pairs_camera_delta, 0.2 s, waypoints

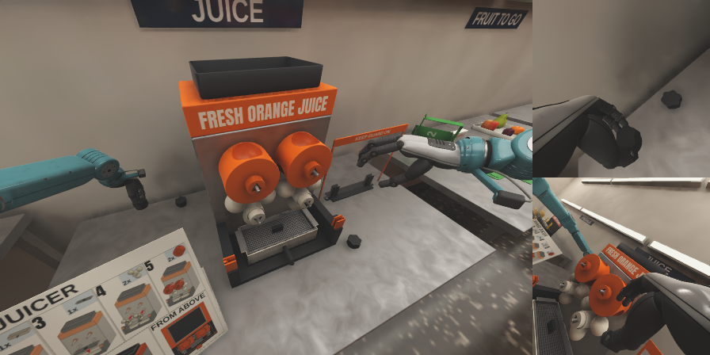R 248 -13 415, -50 45 74, -71 -70 -5, 57, tips 16 11 124, 24 82 125, 6 83 125. L -466 84 659, 5 86 50, 44 43 -79, 37, tips 15 -20 124, 24 -72 126, 6 -73 125. Base. Head 3 39. Camera 595, 0 -77 -63

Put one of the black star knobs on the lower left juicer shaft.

R: position x=+0 y=+0 z=+0 grip=+1 thumb thumb_x=+0 thumb_y=+0 thumb_z=+0 index index_x=+0 index_y=+0 index_z=+0 middle middle_x=+0 middle_y=+1 middle_z=+0 | L: position x=+3 y=-2 z=-8 rotation rx=-1.4 ry=+0.6 rz=-0.3 grip=-15 thumb thumb_x=+1 thumb_y=-18 thumb_z=-4 index index_x=-1 index_y=+9 index_z=-2 middle middle_x=+0 middle_y=+10 middle_z=-3 | base forward=+0 left=+0 turn_left=+0.0 | head pan=-0.1 tilt=+0.0
